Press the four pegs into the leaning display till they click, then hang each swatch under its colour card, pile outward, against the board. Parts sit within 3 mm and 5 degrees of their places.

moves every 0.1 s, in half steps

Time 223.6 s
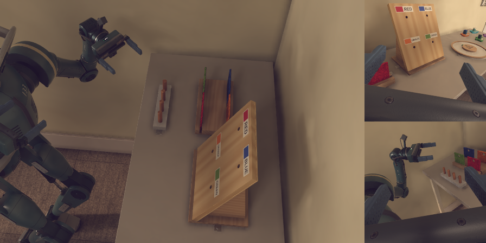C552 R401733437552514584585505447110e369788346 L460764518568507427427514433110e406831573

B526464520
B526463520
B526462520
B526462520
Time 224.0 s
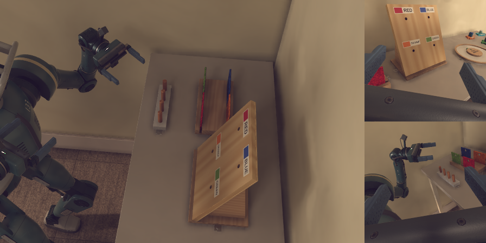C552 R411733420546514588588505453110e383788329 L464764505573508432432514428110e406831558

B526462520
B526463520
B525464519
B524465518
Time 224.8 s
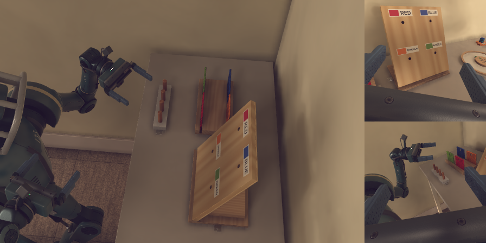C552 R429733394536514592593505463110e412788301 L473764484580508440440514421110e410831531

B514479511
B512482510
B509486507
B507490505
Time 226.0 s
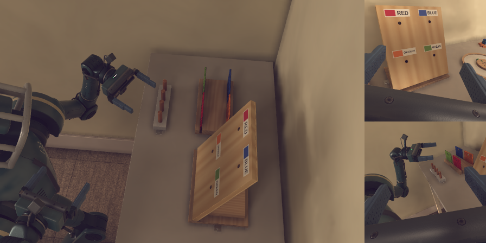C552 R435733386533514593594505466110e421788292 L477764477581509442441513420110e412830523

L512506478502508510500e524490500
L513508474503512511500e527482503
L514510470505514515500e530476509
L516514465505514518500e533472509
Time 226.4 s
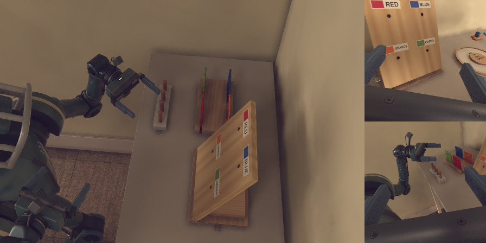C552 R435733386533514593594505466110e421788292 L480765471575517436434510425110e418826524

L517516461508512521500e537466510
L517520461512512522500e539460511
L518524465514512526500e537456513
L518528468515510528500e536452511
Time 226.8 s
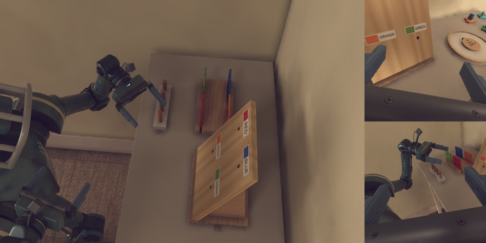C552 R435733386533514593594505466110e421788292 L483770463564535432426503433110e426818526

L517532475518506530500e532448513
L516536482523504532500e530444514
L517538491524500533500e528442514
L516540504524494533500e521440516
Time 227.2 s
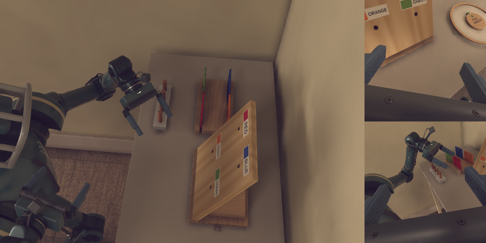C552 R435733386533514593594505466110e421788292 L487777459551559437424496435110e433806529

L515540516526490534500e515440516
L515540528526486534500e511440515
L514540540526482534500e504442517
L511536551525480531500e498442517
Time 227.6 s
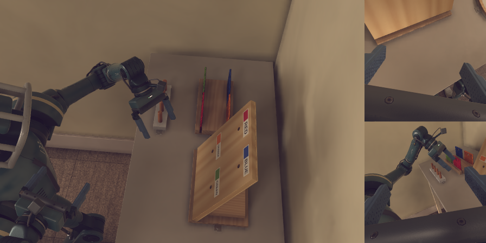C552 R435733386533514593594505466110e421788292 L490785463540578453432491428110e435793532

L508532559525476531500e495444517
L504528566524472530500e489448517
L500524571521472527500e485456516
L497520574520470526500e484460515
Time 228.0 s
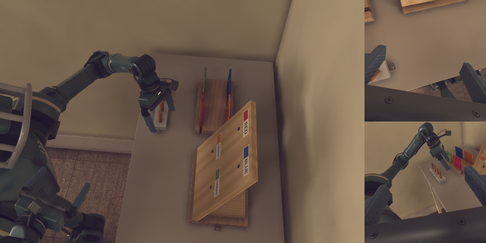C552 R435733386533514593594505466110e421788292 L492792476527593475449492415110e433782535

L493518572518470525500e485466513
L490514570515472522500e484470512
Re499498499 L489510566512472519500e482474511
L487508561511474518500e481474509
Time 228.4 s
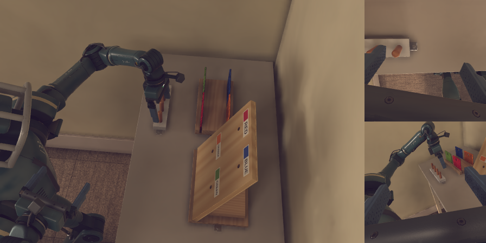C552 R435733386533514593594505466110e421788292 L490796494512599492472496404110e429775538

L485506554509476517500e483484509
L486504547506480514500e485488508
L489504539505484510500e485488508
L490504529505488507500e490492505
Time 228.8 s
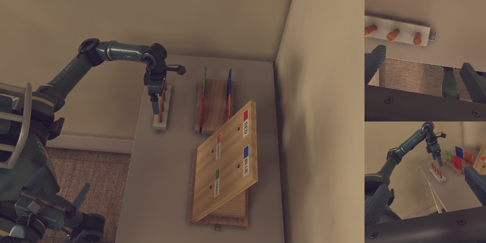C552 R435733386533514593594505466110e421788292 L487797503503600498486498401110e426772540

L494502519503492506500e496494502
L496500510502496504500
hold
L500500500
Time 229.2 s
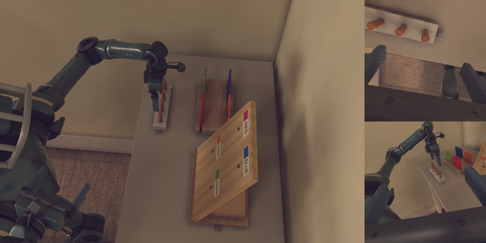C552 R435733386533514593594505466110e421788292 L486797507500600500491500400110e425771540

hold
hold
L500514500500500500460
L503530500500500500460
L503536500500500500460
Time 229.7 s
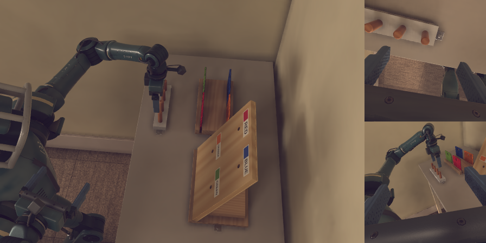C552 R435733386533514593594505466110e421788292 L486800507500600500491500400099e425772541

L503536500500500500460
L501536501500498500460
L501536501501500499460
L503536500501500499464
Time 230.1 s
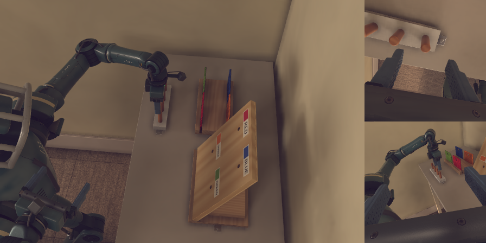C552 R435733386533514593594505466110e421788292 L487809507500600500491500400058e423774541

L503536500500500500500
L503536500
L501538501
L501546501
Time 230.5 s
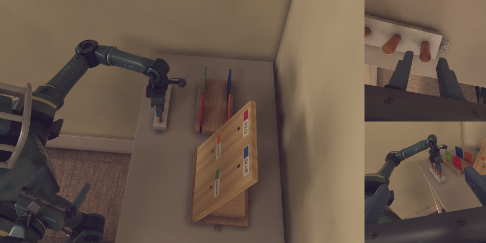C552 R435733386533514593594505466110e421788292 L487817507500600500492500400036e422776542

L501554501500500500491
L500552500
L500540500
L500522500
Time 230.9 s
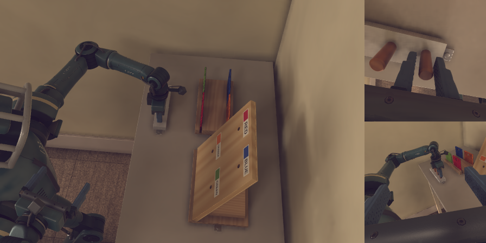C552 R435733386533514593594505466110e421788292 L487827507500600500492500400027e421778542

hold
hold
L500500500500500500473
hold
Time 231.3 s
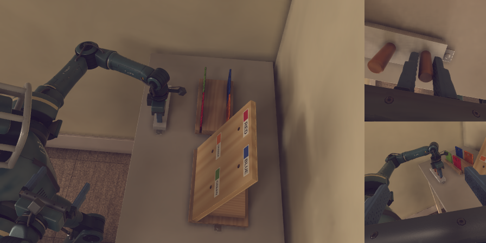C552 R435733386533514593594505466110e421788292 L487827507500600500492500400018e421778542

hold
hold
hold
hold
L501476499
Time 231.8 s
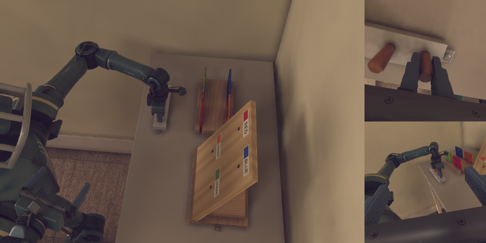C552 R435733386533514593594505466110e421788292 L487827507500600500492500400016e421778542

L503450494501500499500
L512428478500500492500
L525422458498500485500
L538432435499500477500e533482482
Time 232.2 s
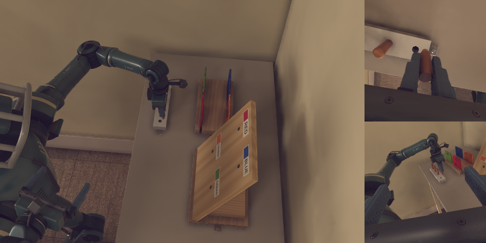C552 R435733386533514593594505466110e421788292 L491812501508600500492500400016e424776541

L549446417499500472500e544484475
L556450410497500468500e548488471
L554452409496500466500e550488467
L554452409496500466500e549486464
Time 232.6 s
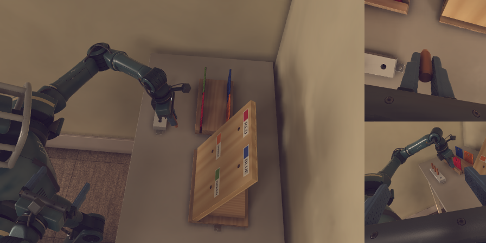C552 R435733386533514593594505466110e420788292 L502801481531595498492501400016e434773535

Re506502503 L553450410497500468500e551486462
L554450411497500468500e549480455
L554450411497500468500e547480451
L553448410496500466500e547484448
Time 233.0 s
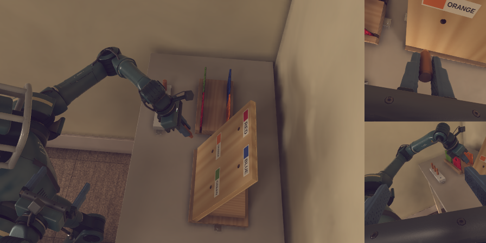C552 R435733386533514593594505466110e421788292 L514790462553585496492501400017e445769525

L551448411496500466500
L551448411497500468500
L551450411499502466500
L551448411499502466500
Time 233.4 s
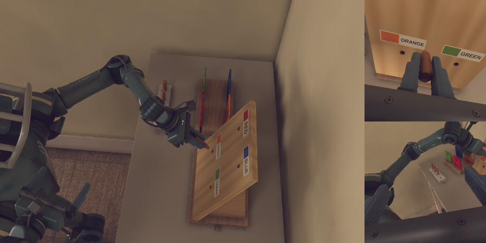C552 R435733386533514593594505466110e421788292 L525779443572569494492501400017e455766512

L550446410497500468500
L547448413497500468500
L545452419497500470500
L534464439498500476500
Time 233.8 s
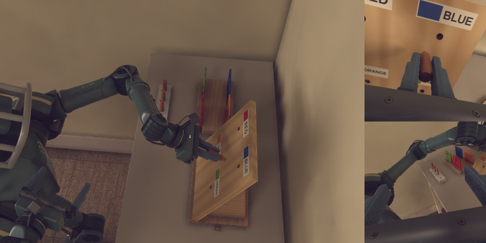C552 R435733386533514593594505466110e421788292 L535769424585552493492500400017e462762497

L524474459499500483500
L512486481500500492500
hold
L500500500
hold
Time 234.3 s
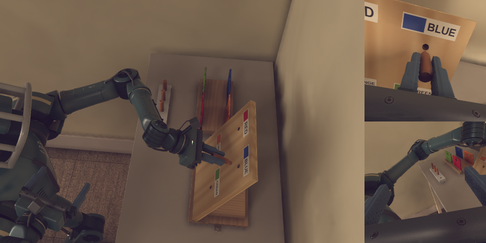C552 R435733386533514593594505466110e421788292 L537766421588547493492500400017e463762492

L503502500
L511508500498502493500
L521514498497502486500
L524514498498502490500
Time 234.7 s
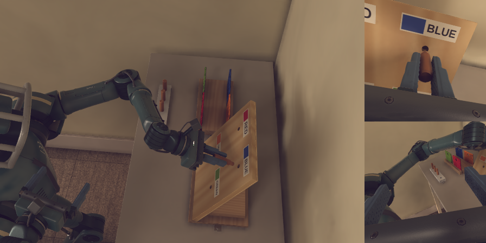C552 R435733386533514593594505466110e421788292 L540768420590542492491500400017e463764492

L521512498
L515508498501500499500
L514508499
L515508498
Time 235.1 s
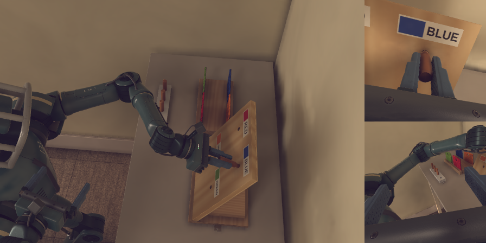C552 R435733386533514593594505466110e421788292 L544770420591541492491500400017e464765491

L517510499
L518512498
L517512499
L520514499
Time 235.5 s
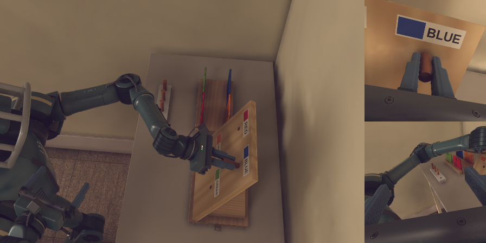C552 R435733387533514593594505466110e421788292 L546771420591540492491500400017e464766490

L520514499
L520514499e500500497
Le500498497
hold
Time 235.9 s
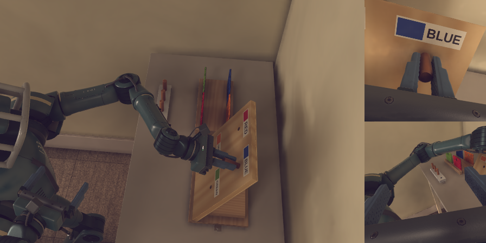C552 R434733387533514593594505466110e421788292 L546771420591540492491500400017e464765490

hold
L507508501
L497504500
L496502502
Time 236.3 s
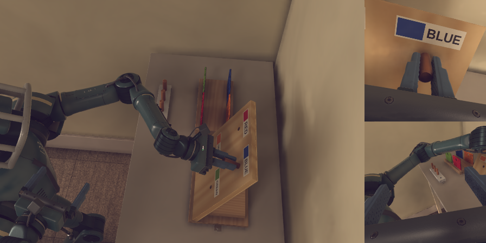C552 R435733386533514593594505466110e421788292 L546771420591540492491500400017e464765490

hold
hold
L497502500499500501510
L500502500499500501507
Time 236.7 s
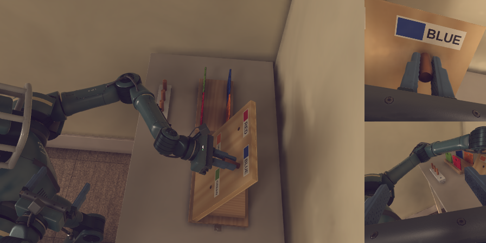C552 R435733386533514593594505466110e421788292 L546771420591540492491500400019e464765490

L500502500
L497498500501500501512
L477488501
L455476505
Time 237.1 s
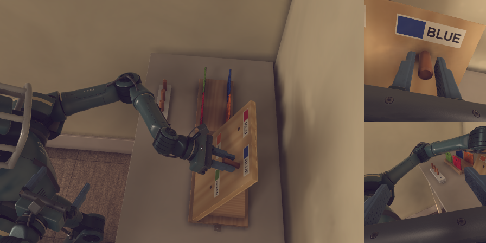C552 R435733386533514593594505466110e421788292 L545770420591541492491500400034e464765491

L431464510
L413458515500500503500
L405466530500500508500
L403476544501500514500e474474552
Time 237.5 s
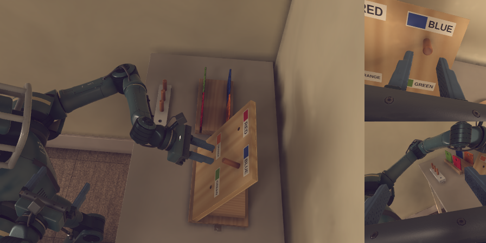C552 R435733386533514593594505466110e421788292 L530763422590542491491500400036e461761498

L403486555501500517500
L403490558501498517500
L403490558502498518500
L405492559504500520500
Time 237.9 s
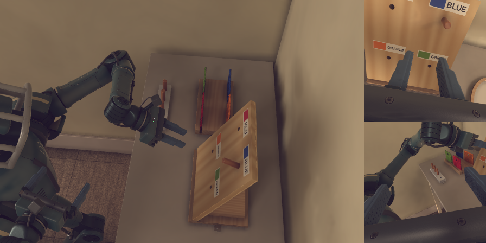C552 R435733386533514593594505466110e421788292 L509760434585552492491500400036e454757510

L411504570502500524500
L421518583503500527500
L439532590503500530500
L453546595503500532500e438524571
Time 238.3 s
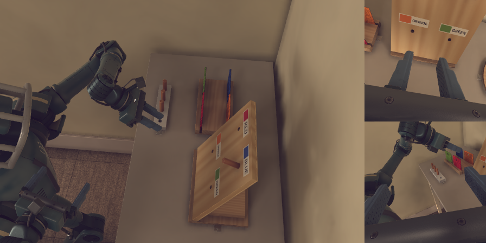C552 R435733386533514593594505466110e421788292 L490762452574567493491500400036e445759523

L466556596503500535500
L476560597503500535500
L486562595503500532500
L493566594503500532500
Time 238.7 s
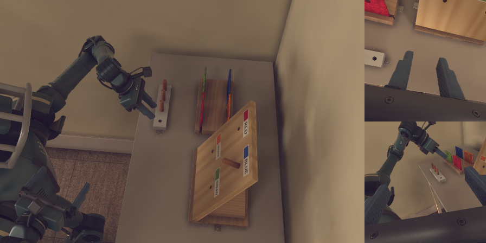C552 R435733386533514593594505466110e421788292 L484775473555583495491500400036e430766537

L498568593503500532500
L503568592503500532500
L504570590504500531500
L507568587504498531500
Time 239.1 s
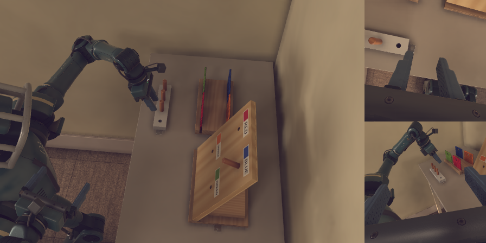C552 R435733386533514593594505466110e421788292 L484788490536593496490499400036e419772543

L509570587504498531500
L514568586504500531500
L513566583504500528500
L513560574504500525500
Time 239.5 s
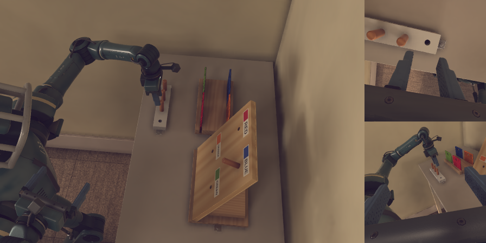C552 R435733386533514593594505466110e421788292 L487804511511599498491499400036e417775544

L511548559504500520500
L509534541503500514500
L505518521502500507500
hold
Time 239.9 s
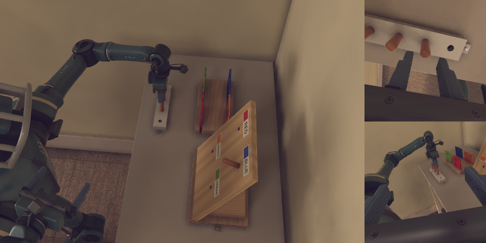C552 R435733386533514593594505466110e421788292 L488812521500600500491500400036e419776543

hold
hold
hold
hold
L500498500
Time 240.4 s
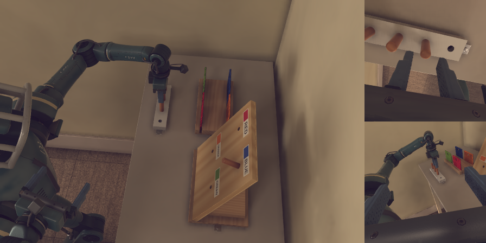C552 R435733386533514593594505466110e421788292 L489812521500600500491500400036e419776543

hold
hold
hold
L500518497
L499538499
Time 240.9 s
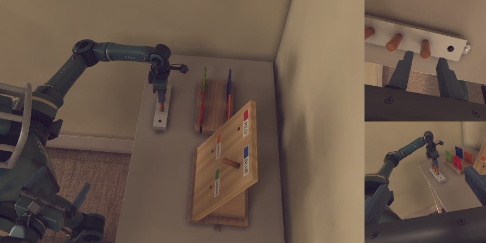C552 R435733386533514593594505466110e421788292 L489813520500600500491500400036e419777543

L499552501
L500558500500500500491
L499550499e494502503
L500536500e499498501
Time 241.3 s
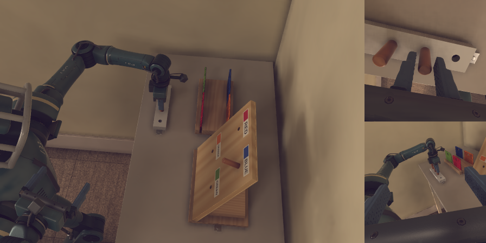C552 R435733386533514593594505466110e421788292 L488824520500600500491500400027e417778544

L500518500
hold
hold
L500500500500500500473
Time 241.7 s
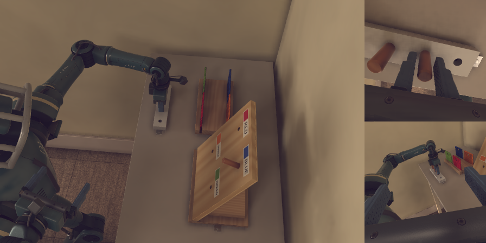C552 R435733386533514593594505466110e421788292 L488827520500600500491500400027e417778544

hold
hold
hold
hold
hold
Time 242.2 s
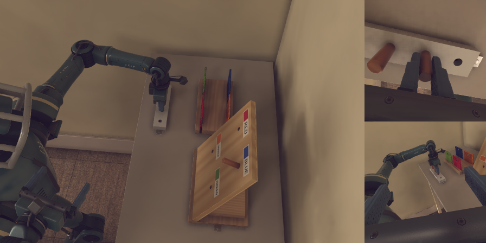C552 R435733386533514593594505466110e421788292 L488827520500600500491500400016e417778544

L500478500
L501454496
L507438474498500493500
L516438450498500485500
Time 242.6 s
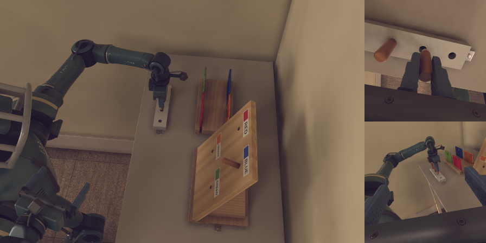C552 R435733386533514593594505466110e421788292 L489819518502600500491500400016e418777544

L525456425498500476500
L531476407497500470500
L532486397497500468500
L532488397497500468500
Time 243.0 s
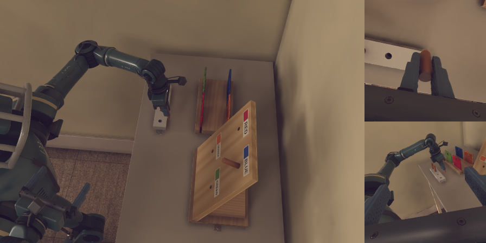C552 R435733386533514593594505466110e421788292 L494812502519598499491500400016e423777542

L532488397497500468500
L534486398494500468500
L534486398494500468500e546498474
L532486397497500468500
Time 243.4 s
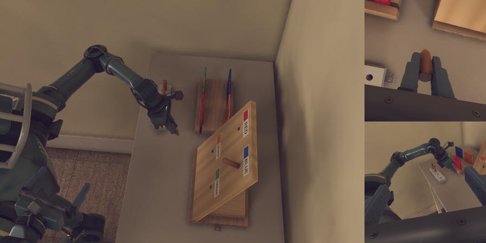C552 R435733386533514593594505466110e421788292 L502809477545589496491500400016e432777537

L532484397497500468500
L532484397497500468500
L531484398497500468500
L530484397496500466500
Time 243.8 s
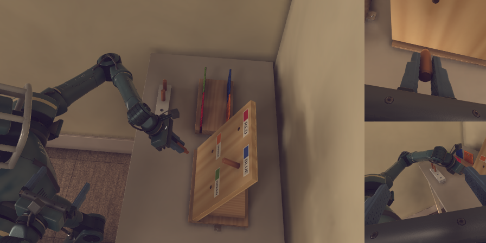C552 R435733386533514593594505466110e421788292 L508806458563578495491500400016e445779526

L530482397496500466500
L530482397497502468500
L528484404499500469500
L526486413497500470500e541506426
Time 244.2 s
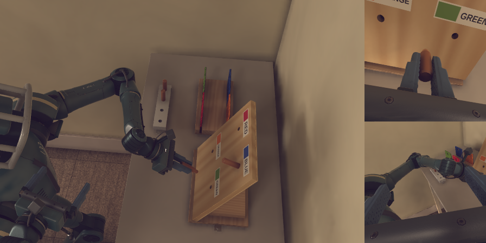C552 R435733386533514593594505466110e421788292 L515802433581558493491500400016e457782510

L520488431498500476500
L514490453498500485500
L508496477500500492500
L501498493
